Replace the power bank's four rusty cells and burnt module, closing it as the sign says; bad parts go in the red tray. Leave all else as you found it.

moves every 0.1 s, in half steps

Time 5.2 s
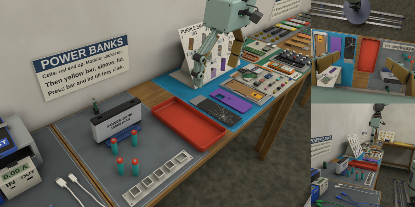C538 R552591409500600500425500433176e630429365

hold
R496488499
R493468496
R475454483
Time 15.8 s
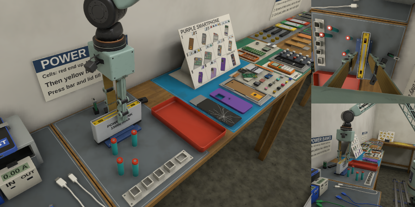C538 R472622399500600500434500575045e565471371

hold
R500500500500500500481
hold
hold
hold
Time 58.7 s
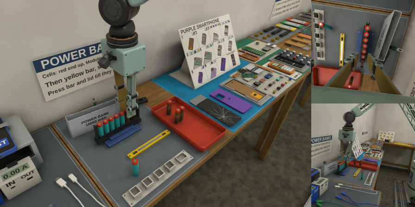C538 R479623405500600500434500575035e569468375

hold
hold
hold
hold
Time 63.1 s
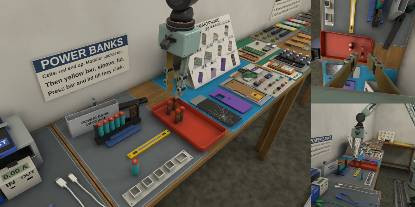C538 R521618429500600500434500575035e595452388

R420448457
R410466450
R402482448
R400488447
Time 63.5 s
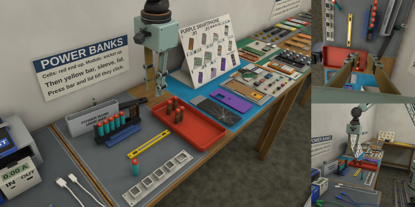C538 R501610419501600500434501575035e588454380

R404504448
R411524452
R435548465
R464564480
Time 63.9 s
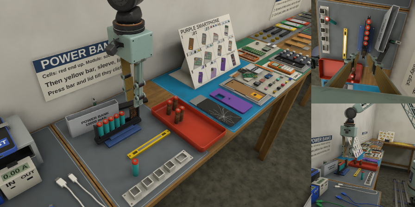C538 R484617409502600500434501575035e575463376

R487560495
R497542497
R500520498
hold
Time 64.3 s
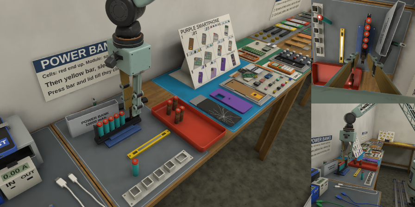C538 R484625409501600500434501575035e570467377

hold
R500500500500500502465
hold
hold
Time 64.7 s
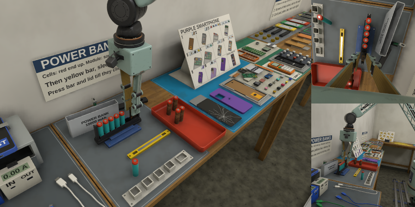C538 R483624409500600499434500575019e571467377

hold
hold
hold
hold
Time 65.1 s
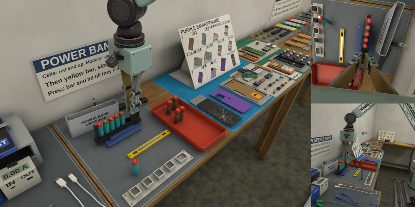C538 R483624409500600499434500575010e571467377

hold
hold
hold
R500486500
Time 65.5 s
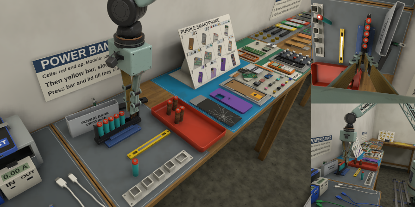C538 R484624409500600499434500575009e571467377

R500472500
R500458500
R500452502
R500432500500500498500
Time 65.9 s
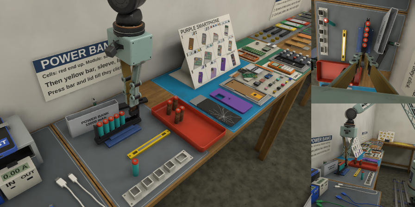C538 R484615409499600500434500575009e575463376

R500412500
R509408498
R519422497
R545452493
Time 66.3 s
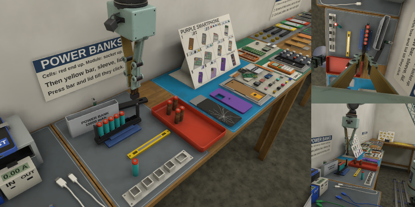C538 R487596409499600500434499575009e583455373

R570482491
R588514488
R597532486
R598542488
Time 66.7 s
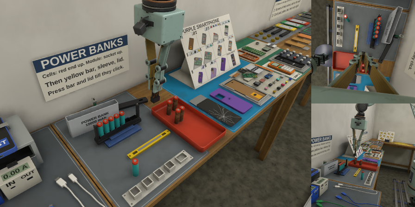C538 R506600406498600500434499575009e595446371

R596544488
R595546485
R592550487
R584560488
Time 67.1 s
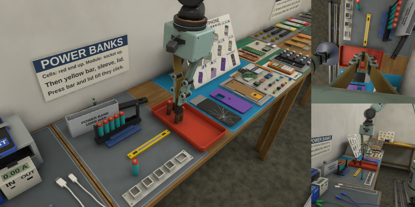C538 R527611403498600500434499575009e603442370

R571570489
R547574494
R525568498
R510550501
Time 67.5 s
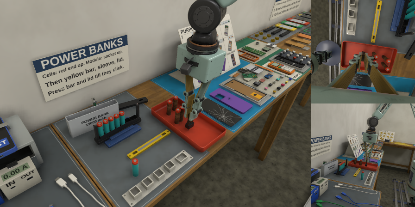C538 R536626402500600500434500575009e599445374

R502528500
R500510498
hold
hold
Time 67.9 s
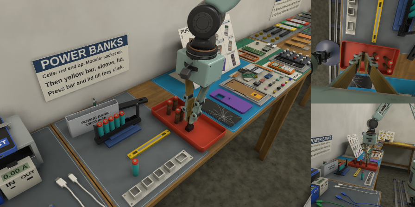C538 R536628402500600500434500575009e597446375

hold
R500502500500500500526
hold
hold
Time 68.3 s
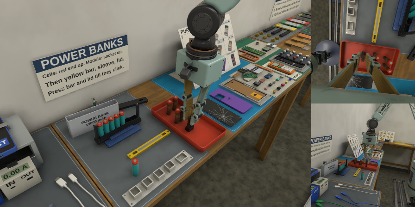C538 R536629402500600500434500575028e596447375

hold
hold
hold
R500488500
R500464500
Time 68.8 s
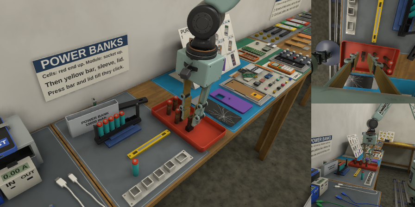C538 R536628402500600500434500575035e597446375

R496446501
R489444503
R466454510500492500500
R442470516502480499500
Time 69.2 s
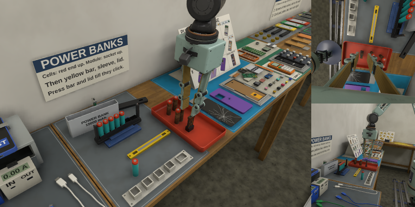C538 R533616403500600500432500574035e603442372

R420484521507466498500
R403496525509454498500
R394500526511450499500
R392504528510450501500
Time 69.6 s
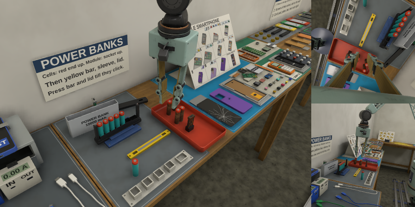C538 R513614408501600505413499549035e592449372

R390504527510452502500
R389504529510452502500
R389506529510452502500
R390504527512454503500
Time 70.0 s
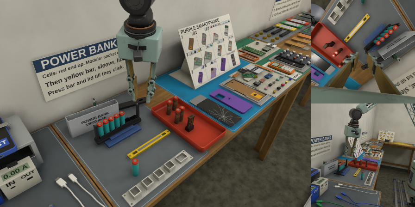C538 R489614414500599511401498515035e578459374

R389504529512454503500
R387504529510452502500
R394506528511450505500
R405506525511446505500
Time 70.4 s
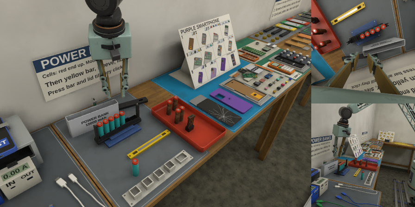C538 R466615420496599516402500479035e565472375

R414508521511450505500
R418516522509464504500
R434520516507480506500
R456526511503492505500
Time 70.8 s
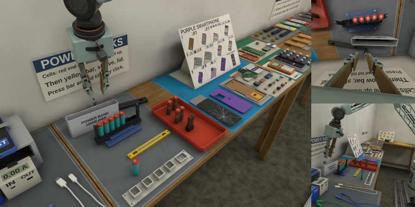C538 R449618424492598519412501453035e557482376

R478522507
hold
R498502500
hold
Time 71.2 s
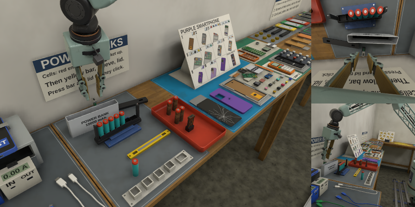C538 R446620425490598519412500452035e555485377

hold
hold
R500522500500498500500
R500546502500496500500
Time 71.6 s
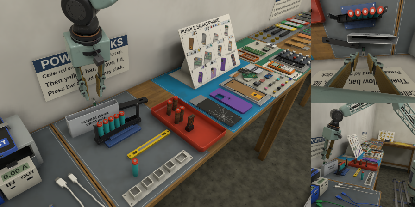C538 R446622425490598519412500452035e554485377

R498548501
R500530500
R500512498
hold
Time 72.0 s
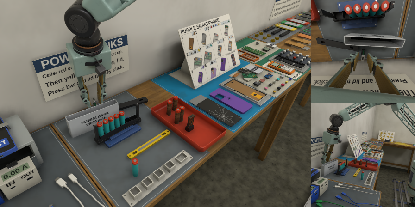C538 R445630425489598519413500451035e552489378

hold
R500500500500500500464
hold
hold
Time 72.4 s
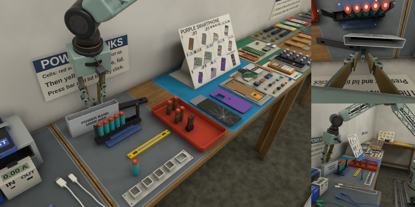C538 R445630425489598519413500451035e552489378

hold
hold
hold
hold
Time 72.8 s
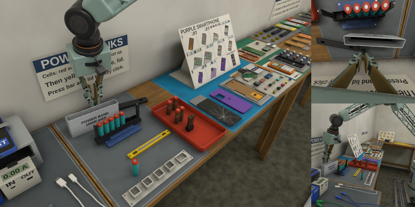C538 R445630425489598519413500451010e552489378

hold
hold
hold
hold
hold
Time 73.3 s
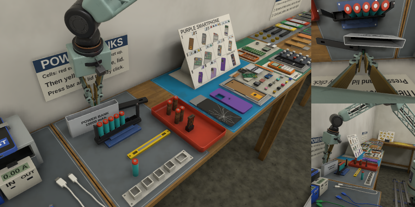C538 R445630425489598519413500451009e552489378

R500478500
R502452499
R510424494
R517414492500502500500
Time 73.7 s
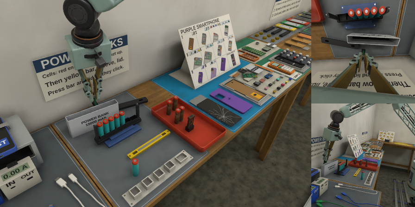C538 R446620425489597519413500451009e556483377

R530426487500516500500
R539448485500532498500
R539468483500544498500
R539476483499554496500
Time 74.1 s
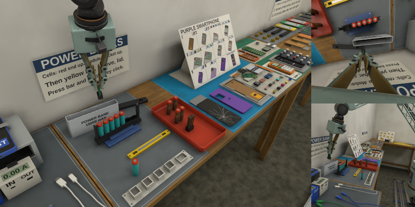C538 R454607422492597522405499470009e563474373

R539482483499558496500
R544484480499560498500
R550486476500560498500
R552486476499558498500
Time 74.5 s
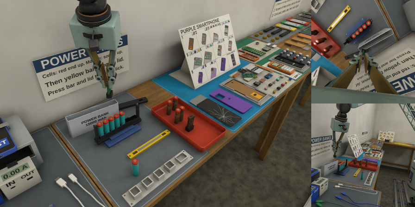C538 R464603417501597523401498514009e565470369

R547490479499558496500
R542490482499558496500
R535496484499560498500
R535498486499558498500
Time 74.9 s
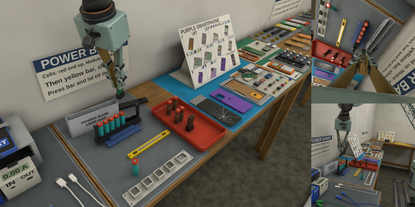C538 R473601413511597520417499555009e567468368

R539500483497546497500
R544504480499534498500
R537512485498518500500
R523520489
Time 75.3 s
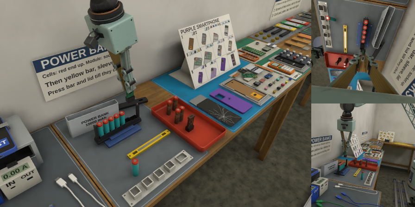C538 R482602409516598515434499575009e569466368

R512516495499500498500
hold
hold
hold
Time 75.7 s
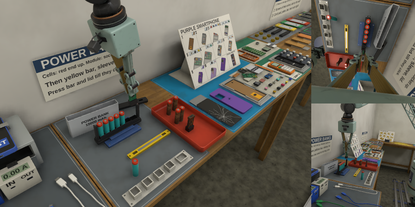C538 R483604409517597515434500575009e569466368

R500524502
R500550502
R498570501
R500568498
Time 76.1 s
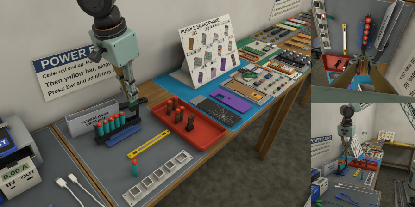C538 R483613409518597514434501575009e565470369

R500556498
R500536500
R500516500
hold
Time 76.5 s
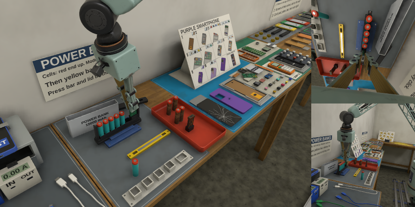C538 R483622409517597515434500575009e563473370

hold
R502510500
R500518500
R500526500
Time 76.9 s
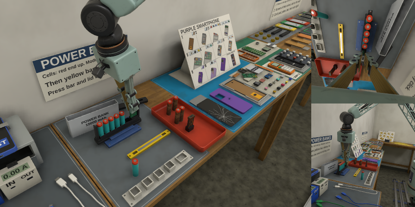C538 R483624409516598515434500575009e562474370

R500526500
R502532500
R500540500
R500542500
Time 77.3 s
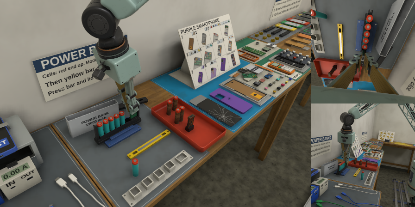C538 R483625409516598515434499575009e562474370

hold
hold
R502522500
R502506500499500498526
R500502500
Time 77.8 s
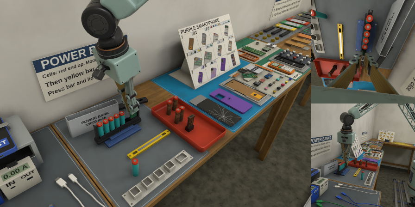C538 R483625409516597515434499575009e562474370

R500500500
hold
hold
hold
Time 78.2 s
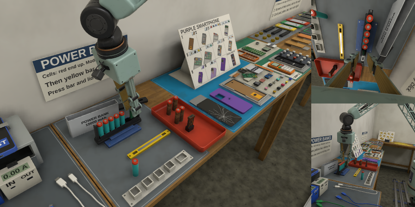C538 R483625409517597515434500575036e562474370

R500496500
R500478500
R500458500
R500444498
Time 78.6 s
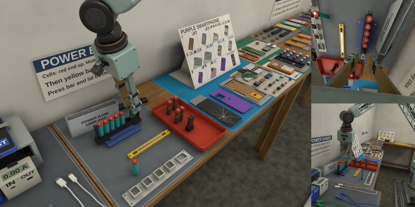C538 R483620409517597515434500575036e564472370

R502444492
R504458468498502501500
R507476442497502503500
R511496418494500507500
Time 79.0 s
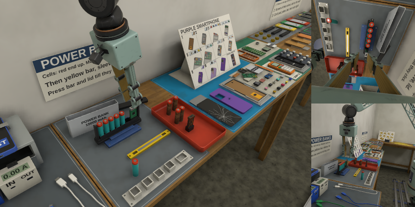C538 R484611402515598513434500575036e569466366

R511508402491500510500
R512516398489500510500
R510520397489500510500
R512522396487500509500
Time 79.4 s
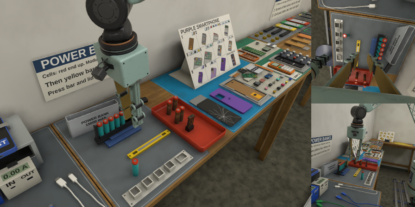C538 R486614380508599508434499575036e574459356

R512520396487500509500
R510524404487500509500
R509526416490500508500
R507524440492500506500
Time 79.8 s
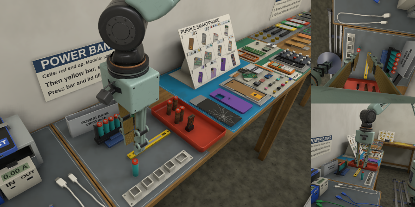C538 R489619359501600502434499575036e576456348

R505520466
R502512486
R501506496496500499500
hold
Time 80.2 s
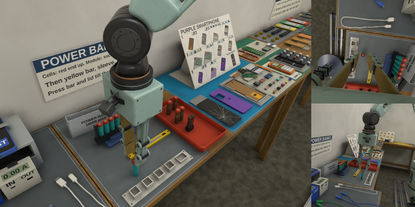C538 R490621354500600501434499575036e576456346

R500500500
hold
hold
R500518500
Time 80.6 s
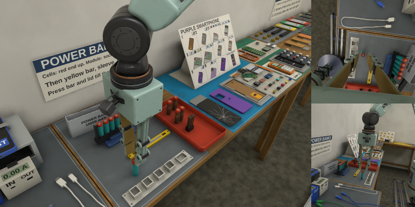C538 R490621354500600500434500575036e576456347

R500534500
R498534500
R500522500
R500510500
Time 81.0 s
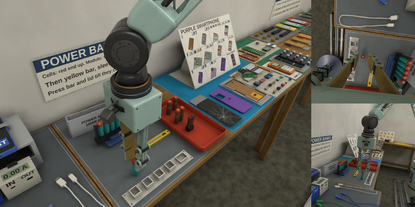C538 R490628354500600500434500575036e572459347

R500504500
hold
R500500500500500500464
R500500500
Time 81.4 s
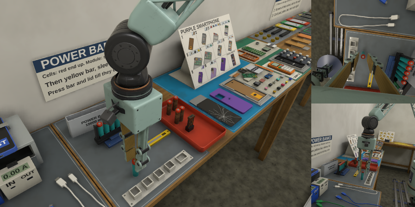C538 R490628354500600500434500575036e572459347

hold
hold
hold
hold
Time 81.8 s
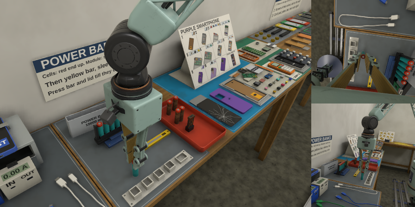C538 R490628354500600500434500575017e572459347

hold
hold
hold
hold
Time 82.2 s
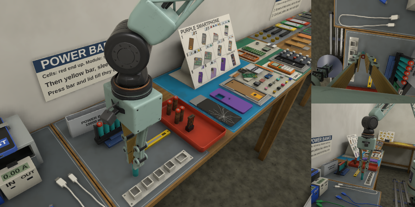C538 R490628354500600500434500575016e572459347

R498484508
R497466520
R493456544
R485456566
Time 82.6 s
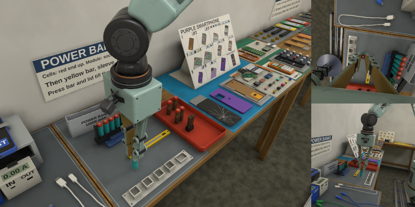C538 R489622359499600500434500575016e575457349

R482456584
R483456589
R481460590
R481460590
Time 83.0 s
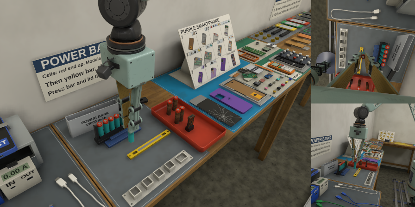C538 R485612378500600498434501575016e577457359

R481462590
R481464588
R482470584
R485480575
